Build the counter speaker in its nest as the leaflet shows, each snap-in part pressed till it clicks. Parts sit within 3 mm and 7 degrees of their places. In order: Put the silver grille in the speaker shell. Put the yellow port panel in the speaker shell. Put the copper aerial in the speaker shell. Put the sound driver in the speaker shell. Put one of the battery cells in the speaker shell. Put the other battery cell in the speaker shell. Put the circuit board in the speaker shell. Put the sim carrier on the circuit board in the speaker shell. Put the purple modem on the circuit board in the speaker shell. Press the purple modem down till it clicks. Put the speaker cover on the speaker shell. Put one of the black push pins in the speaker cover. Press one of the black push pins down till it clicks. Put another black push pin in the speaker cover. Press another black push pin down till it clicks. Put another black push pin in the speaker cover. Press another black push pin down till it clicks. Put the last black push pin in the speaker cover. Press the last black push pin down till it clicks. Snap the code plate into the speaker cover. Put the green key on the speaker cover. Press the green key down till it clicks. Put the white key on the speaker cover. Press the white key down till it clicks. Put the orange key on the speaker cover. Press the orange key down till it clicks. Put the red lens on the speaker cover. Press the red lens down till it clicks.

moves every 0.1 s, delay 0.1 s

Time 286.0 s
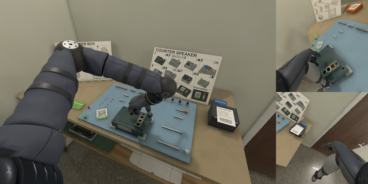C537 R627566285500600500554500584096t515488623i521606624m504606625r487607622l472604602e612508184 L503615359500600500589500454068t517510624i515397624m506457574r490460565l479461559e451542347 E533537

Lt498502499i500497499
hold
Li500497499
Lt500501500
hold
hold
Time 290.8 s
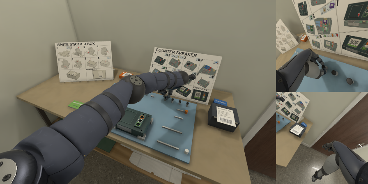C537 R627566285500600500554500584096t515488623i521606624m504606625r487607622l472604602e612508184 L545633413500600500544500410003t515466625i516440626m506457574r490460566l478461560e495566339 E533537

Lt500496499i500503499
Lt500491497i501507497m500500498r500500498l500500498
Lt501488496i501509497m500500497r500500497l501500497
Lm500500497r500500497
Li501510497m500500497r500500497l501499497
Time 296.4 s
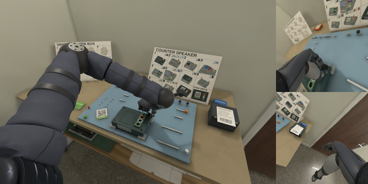C537 R627565285500600500554500584096t515488623i521606624m504606625r487607622l472604602e612508184 L515623368500600504544504410010t515472625i515435625m507458572r490459562l478460556e453542347 E533537

L502487495498500500500r500500502
L504491493497500500500m499499502
L504496491497500500500r500500502l501500501
L503501493r500501501
L502505496499500500500r500501501e503499500
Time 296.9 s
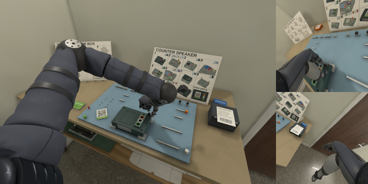C537 R627565285500600500554500584096t515488623i521606624m504606625r487607622l472604602e612508184 L517618365500600501544501410011t515472625i515435625m506457574r490459565l478460558e454541347 E533537

L500507499r500501501l500501501e502499500
L500506500
L500506500
L500507500
L499508500i500499501
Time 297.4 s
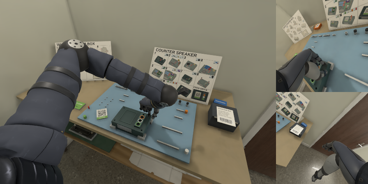C537 R627565285500600500554500584096t515488623i521606624m504606625r487607622l472604602e612508185 L517621364500600500544500410010t515472625i515436625m506457574r490460566l478461560e455541347 E533537

L499509500
L498510499i500497501
L498512498i499496501
L498514498i499495501
L498516498
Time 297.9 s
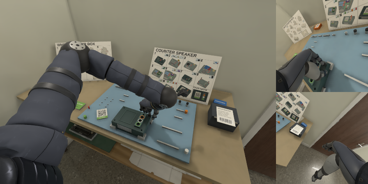C537 R627565285500600500554500584096t515488623i521606624m504606625r487607622l472604602e612508185 L518622365500600502544502410010t515472625i516437625m506457574r490460566l478461560e455542348 E533537

L497517498i499495501
hold
hold
L499512499i499496501
hold
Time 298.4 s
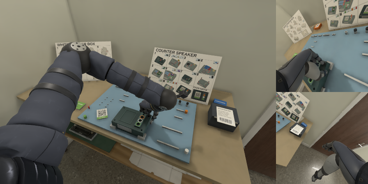C537 R627565285500600500554500584096t515488623i521606624m504606625r487607622l472604602e612508185 L517623365500600502544502410011t515472625i515435625m506457574r490460566l478461560e456543348 E533537

L499510499i499494501
L499505500t500501500
L499499501
L499493501i499495502
L501486502
L503481503500501499500i500503500
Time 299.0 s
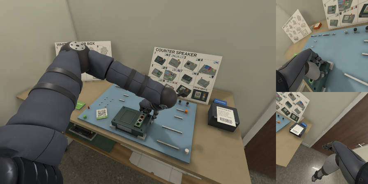C537 R627565285500600500554500584096t515488623i521606624m504606625r487607622l472604602e612507184 L517621364500600500544500410015t515473625i514429627m506457574r490460566l478461560e454541347 E533537

L508482510500502500500i501505499e502491498
L517488521500502500500e511494499
L526494531500503500500i500502499e520499500
L531498537500504500500e525504500
L533500539500504500500e528506499
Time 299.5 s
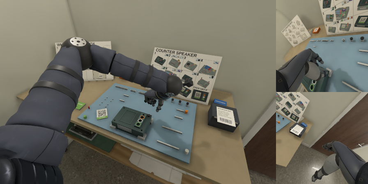C537 R627566285500600500554500584096t515488623i521606624m504606625r487607622l472604602e612508184 L526615375500600500540500408013t515473625i515434626m506457574r490460566l478461560e462540346 E533537

L533502538500504499500
L532503538501504499500
L531506538501504500500
L530508536501504500500
L527509532501503499500e536518492
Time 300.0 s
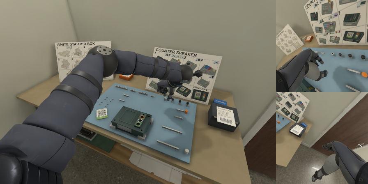C537 R627565285500600500554500584096t515488623i521606624m504606625r487607622l472604602e612507184 L544616396499600499533499406013t515473625i515434625m506457574r490460566l478461560e480548345 E533537

L523510526501503499500
L518511521501503500500
L512513514
L506513508501501499500
L502510503
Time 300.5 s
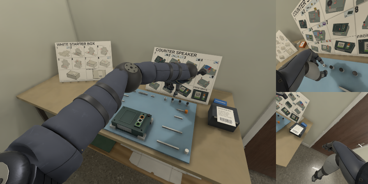C537 R627565285500600500554500584096t515488623i521606624m504606625r487607622l472604602e612507184 L553622408500600499529499404013t515473625i515434625m506457574r490460566l478461560e494558340 E533537

hold
hold
hold
hold
hold
hold
